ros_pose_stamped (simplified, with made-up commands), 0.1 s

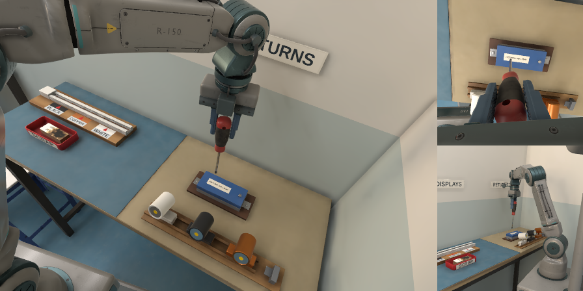R 458 -282 1061, -2 -1 -100, 5 -100 1, 33. Camera 65 -336 1433, 67 10 -73, 27 -96 12
pose: {position: {x: 0.4577, y: -0.2819, z: 1.0609}, orientation: {x: 1.000, y: 0.027, z: -0.009, w: 0.003}}
gripper: {position: 0.0334}

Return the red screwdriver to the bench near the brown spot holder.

pose: {position: {x: 0.4723, y: -0.2317, z: 1.0708}, orientation: {x: 0.982, y: 0.188, z: -0.011, w: 0.001}}
gripper: {position: 0.0299}
